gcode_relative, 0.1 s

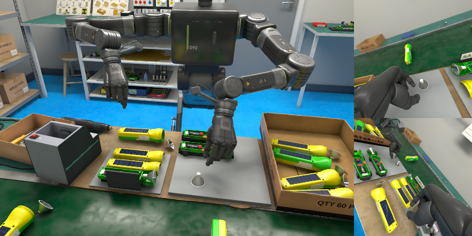R 461 -267 914, 0 0 -100, 90 43 0, 5, tips 15 33 125, 16 61 126, 7 44 74, -10 40 66, -21 39 60. L 622 34 825, 7 -30 -95, -98 -21 0, 11, tips 15 -29 125, 15 -65 125, 6 -44 74, -10 -40 66, -22 -39 59. Camera 1252 2 1322, -86 -9 -50, -10 99 1

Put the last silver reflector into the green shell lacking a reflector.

T1 G91 G1 X0.0 Y0.0 Z0.0 A0.0 B0.0 C0.0 S4.3
T2 G91 G1 X10.0 Y-4.8 Z-1.7 A-4.6 B-1.3 C1.3 S11.0
